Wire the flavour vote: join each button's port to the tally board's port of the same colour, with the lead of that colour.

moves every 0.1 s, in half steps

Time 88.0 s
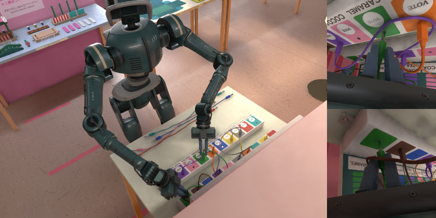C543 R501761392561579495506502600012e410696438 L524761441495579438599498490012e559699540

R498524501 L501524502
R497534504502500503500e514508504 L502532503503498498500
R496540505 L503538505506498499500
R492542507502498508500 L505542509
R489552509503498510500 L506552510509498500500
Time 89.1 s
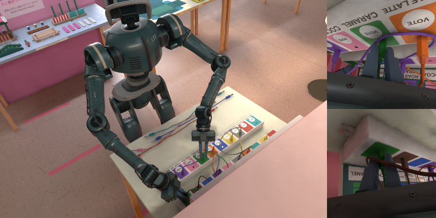C543 R501767392562578494507502600012e413699440 L524766441495577437600499491012e557703541

R494524506502498508500 L504524507508500498500
R501502502502498503500 L500502500503502498500e503490496
R503498501 L499496498
R503496501501500502500
hold
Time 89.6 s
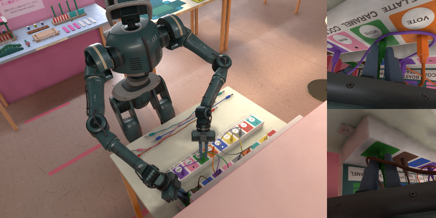C543 R501767392561579495506501600012e412698440 L524766441495578438599498490012e557702540

hold
R501496502500500500511 L500496500500500500511
hold
hold
hold
R497500499 L501500502
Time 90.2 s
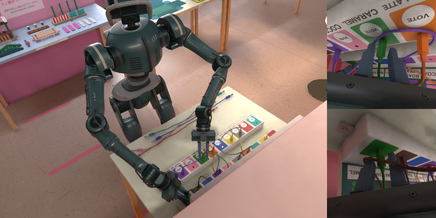C543 R501766392561579495506501600023e412698440 L524766441495578438599498490023e557701540

R488486500 L502486512
R476466502499500503500 L503468526503502498500
R462442505500500512500 L504448539510504494500
R457426510501498522500e461434479 L504438548519508489500
R461426524502498533500 L505442554530514483500
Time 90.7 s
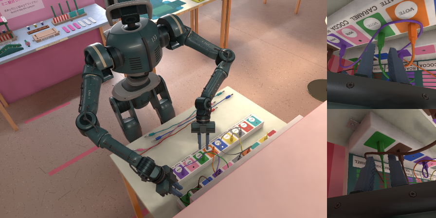C543 R494755393554584495506502600023e404689436 L524755449497583444599495486023e563694544

R467434539504498539500 L506454561538518479500
R467442555504498544500 L508466571540518478500
R460450568503498546500 L511472585540518478500
R455460587503498546500e503450494 L515478604542518477500e514454508
R449472602502498545500e503456496 L518486618542518477500e516458516
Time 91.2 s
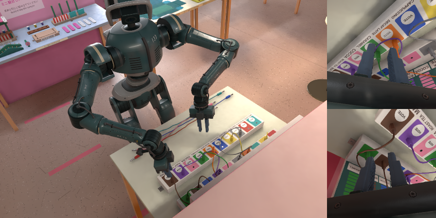C543 R484741406522597497504502600023e403674433 L527746467507596472594484469023e566680543

R444486609502498545500e508468498 L518494627540518478500e514468522
R444496614502498545500e516480500 L520498633540518478500e515474526
R445502615503498546500e527486499 L519502636540518478500
R443506615503498546500e536492498 L518506634540518478500
R443516615504498544500e542506502 L517514633543518478500
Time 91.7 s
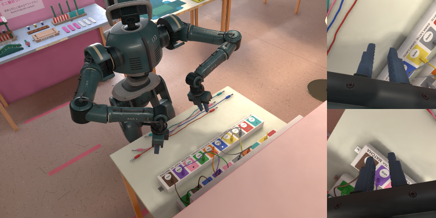C543 R468738438478598497501503600023e407668433 L532745505527596507581481445023e570674550

R445530611504498544500e548518503 L518522630540518478500
R447548603504500544500e564530508 L517536621540518478500
R451562594503500546500 L516548610542518477500
R461574577503498546500 L512558592542518477500
R471578562502498545500 L510560572540518478500
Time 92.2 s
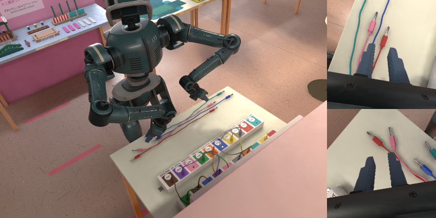C543 R455751464441581498499501600023e424678436 L536755535550580534567489427023e569681549

R479572544501498538500 L508556551535516480500
R486558528501498531500 L504544532530514483500
R492542514501500522500 L500532516523510487500
R496530505502500515500 L498524505514506492500
R500516500 L501514502
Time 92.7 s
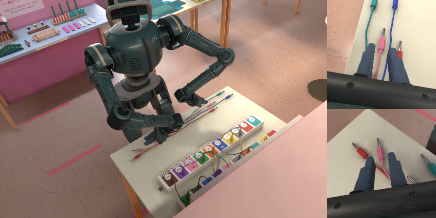C543 R451765470422562498498500600023e436692444 L537766543564562545557500418023e562692540

R500506500501500502500 L500504500502500499500
hold
hold
R487506498 L513508507
R472516495500498500500 L528518514
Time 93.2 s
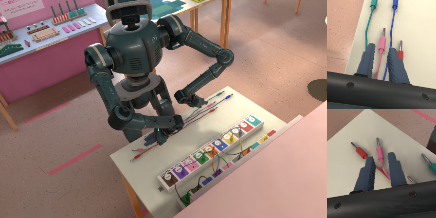C543 R450767470421562499498500600023e436693444 L538767543565561545557500418023e562693541

R461532492 L538530518500498500500
R458542491500498500500 L539540520
R471542493500498500500 L527542515
R489536497e501510506 L512536505
R497524499e508508507 L502524499
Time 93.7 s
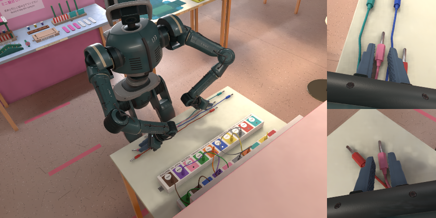C543 R442776469421561497496500600023e432697444 L546777547564561546558500419023e563695545

R500512500 L500512500
R500504500
hold
R502500499500500500477 L500506500499500503477
hold
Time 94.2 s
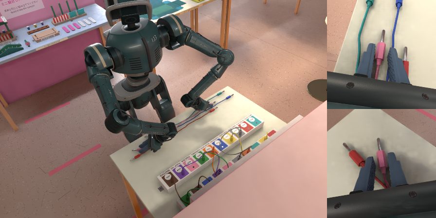C543 R442778469421562497496500600021e433697444 L546777547565561546558499419020e563696545

hold
hold
hold
hold
R506484499497504495500 L493490499497494506500
R514466497496508489500 L489472492491488509500
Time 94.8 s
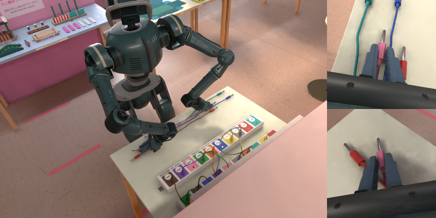C543 R443777468422563498497500600013e432697444 L546777546563562546559499419013e564695546

R518448492496514481500 L495450475483482510500e526452522
R521436484495520475500 L503436460476476511500e531440531
R530424476492524470500 L506424442471470514500e532430537
R540416473490524469500 L508416429468468513500
R548414471490522469500 L510416415468472513500
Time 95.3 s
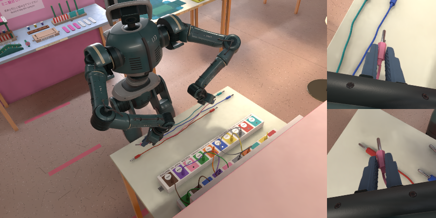C543 R450759464440579505516505599013e421682436 L546759534545579542577490437013e571679554

R552420466490520469500 L509422406470474512500
R558428465489518472500 L509430397471476509500
R563438465490516474500 L508438390473478508500
R566446463489514476500 L508446383473482508500e489470465
R568454462488514475500e509468500 L508454379472482507500
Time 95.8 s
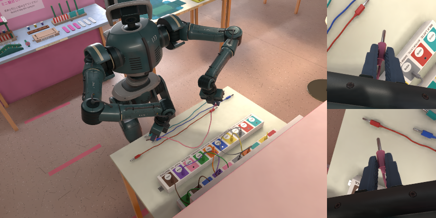C543 R466740455463593504533509594013e416671434 L548741506529592527589484458013e571669552

R571462463487512473500 L506462375472484507500
R574468461487510473500 L506470375470484508500
R577480462487508473500 L507480373470486508500
R577486462486508471500 L507488370467486507500
R577492462486506471500 L506494368467488507500
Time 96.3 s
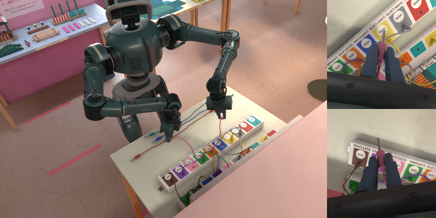C543 R484733445485599497543510590013e420667435 L549734476520598508595482475013e565669539

R578492463485504469500e518498504 L506496366467490507500
R578494463484502468500e515500503 L505496365464492509500
R578496463482500464500e505502502 L505500369459494509500
R568510466482496460500 L505512382456496511500e474530471
R555526472482492455500 L506528400455498514500e485540490
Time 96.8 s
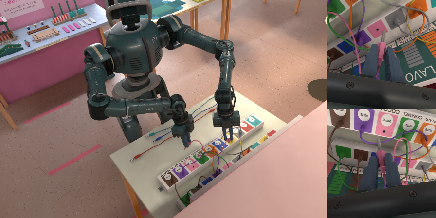C543 R506732435519596481548508587013e423668435 L551733438511596473598486489013e556674526

R533550481484490454500 L509550433454502516500e505554518
R514572492486490455500 L507574467455504518500e520568539
R499582498489490460500 L507582492460502515500
R490582503492490470500 L506582506470502512500
R490566503496494484500 L502566508483502507500
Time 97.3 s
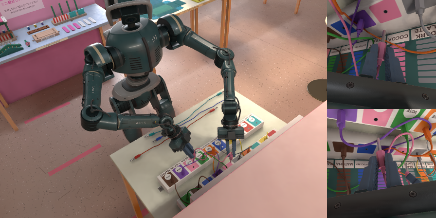C543 R511750432554580475542501591013e411683435 L552750428497581441600497491013e558690534

R495546503499498494500 L500546504
R498524501 L499524503
hold
hold
L500500500
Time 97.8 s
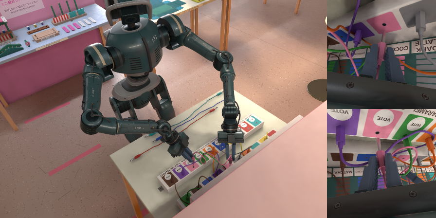C543 R510756433556579475541500591013e410687436 L553756429496579439600498491013e558693535

L500502500
R500504500 L497506499
R500510500 L495512498
R500514500 L495514498
R500514500 L500514500
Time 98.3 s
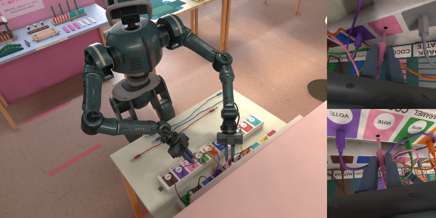C543 R510758433556579475541500591013e410688436 L552758428496579439600498491013e557695534

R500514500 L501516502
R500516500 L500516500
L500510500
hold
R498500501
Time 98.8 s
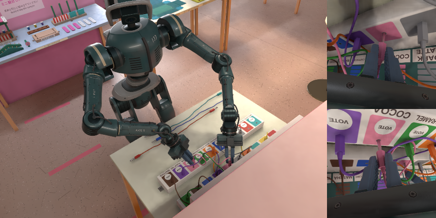C543 R510761433557578475541500591013e410690436 L552761429496579439600498491012e556696534

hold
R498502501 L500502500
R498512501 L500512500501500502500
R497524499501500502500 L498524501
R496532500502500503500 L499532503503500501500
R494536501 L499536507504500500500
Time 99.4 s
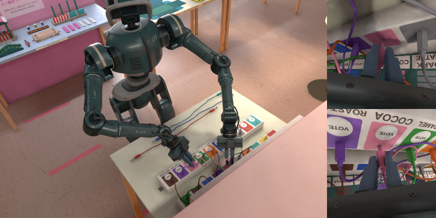C543 R510764433557579475541500591013e411692437 L552765429496580440600499491012e554698533

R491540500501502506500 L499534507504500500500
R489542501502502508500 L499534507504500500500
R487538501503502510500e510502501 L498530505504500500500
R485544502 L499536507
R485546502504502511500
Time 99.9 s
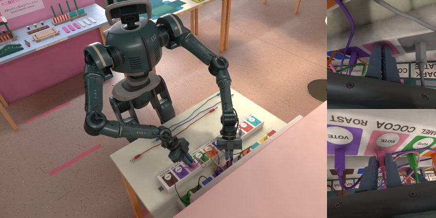C543 R510767433557578474541500591013e412693438 L552769430496580440600499492004e552700533

hold
hold
R494522501504500507500 L499518503503502501500e503498501
R500502500502498503500 L500502500498502501523
R502498499501498502500 L500498500497502499500
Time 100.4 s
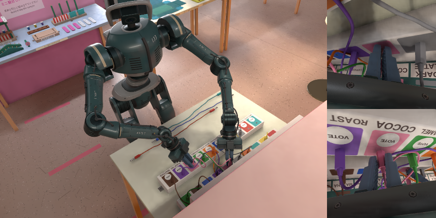C543 R510767433557578475541500591013e411693437 L553769430495579439600499491009e554699534

hold
hold
R500496500
hold
L500496500
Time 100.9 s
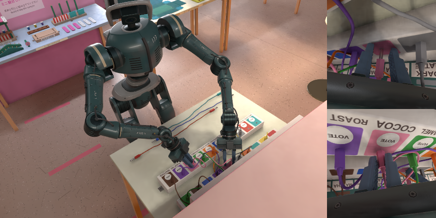C543 R510767433557579475541500591013e411693437 L552768430495579439600499491026e554699534

L500488496
L501480493
L499474489
L499474489
L497482490
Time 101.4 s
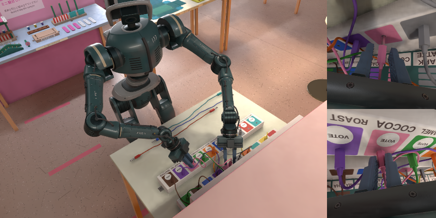C543 R510767433556579475541500591013e411693437 L552763427495579439600499491026e555697533

L498492497
hold
L500498500
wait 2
L500500500500500500493
L502498499500500500473
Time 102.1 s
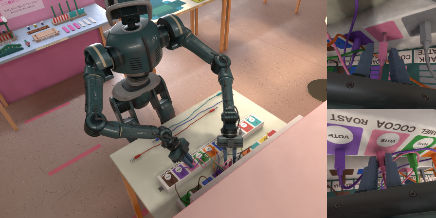C543 R510767433556579475541500591013e411693437 L552762427495579439600499491021e555697533

hold
hold
hold
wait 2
L499510503
L500522504502500499500
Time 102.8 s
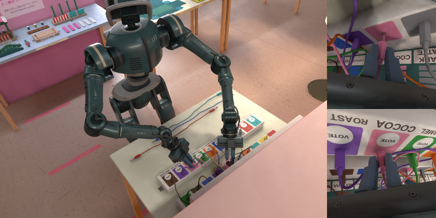C543 R510766433556579475541500591013e411693437 L552762427495579439600499491013e554697533

L501532506504500500500
L500544509
L501552511509500500500
R502502499 L502502499500500500500
hold
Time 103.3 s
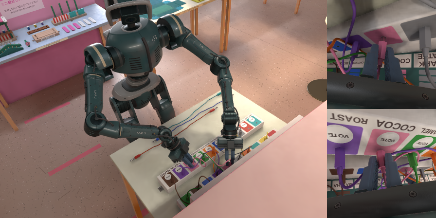C543 R510766433556579475541500591013e411693437 L552764427495578438600499491012e554698533

hold
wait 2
L501508502504500500500
L503518505506500499500
L502528508509498500500
L503538510511498499500
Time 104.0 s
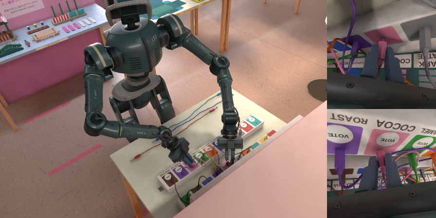C543 R510766433556579475541500591013e412693438 L552764427495578438600499491012e553698532

L502546512
L503554514512500498500
L503546514
L502536512511500499500
hold
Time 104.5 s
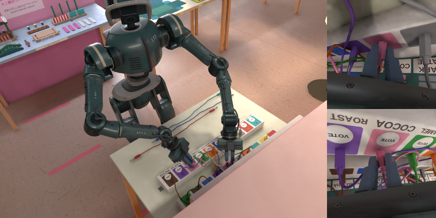C543 R510766433557578475541500591013e411693438 L552767427495579439600499491012e552700532

hold
L503516505506500499500
L501500497502500499500
L501496497499500498500
hold
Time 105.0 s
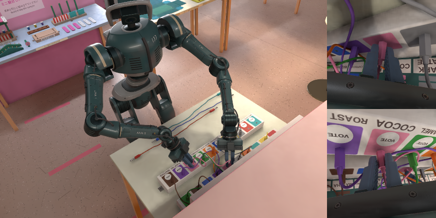C543 R510766433556579475541500591013e411693437 L552767427495579439600499491012e552700532

L501494497
hold
R502502499500500500510 L501494497499500498511
R502502499500500500509
hold
L501504502
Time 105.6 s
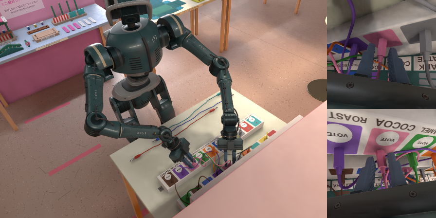C543 R511766433556579475541500591022e412693437 L552766427496579439600499491023e553699532

R496498500 L501500502
R487484505 L501486513502502499500
R476466511499498503500 L501466527503502498500
R464446513498494513500 L501442538510504494500e542454529
R454436516498488524500 L496426546520510491500
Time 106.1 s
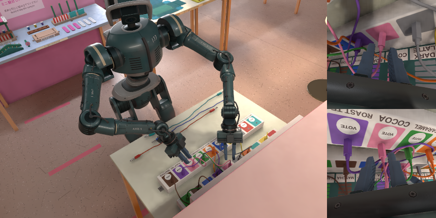C543 R505758435552582476538503592022e407688436 L552757433497582443599496488023e558694536

R447440511497484536500 L487428546531514485500
R439452506497480543500 L473436545535518480500
R429462503498478545500 L458444548538520479500
R413468500499478547500e486442496 L446452555541520479500
R394476499497478548500e474448499 L432462568541518479500e490468478
